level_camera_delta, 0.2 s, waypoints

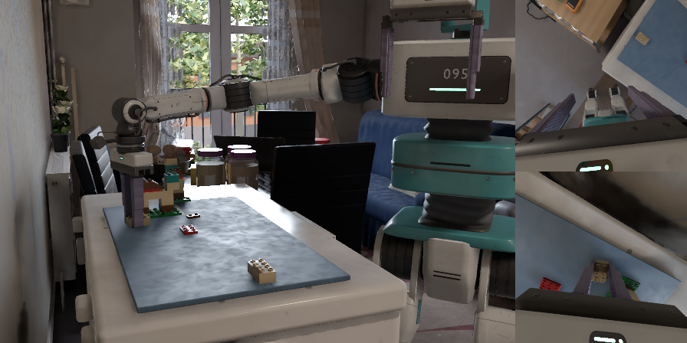R -295 344 1200, 0 100 0, -64 0 77, 31. L 292 31 910, 0 100 0, -88 0 47, 128. Base. Camera 371, 0 19 98, 100 0 0

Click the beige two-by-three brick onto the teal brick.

R500492500500500500491 B500500500
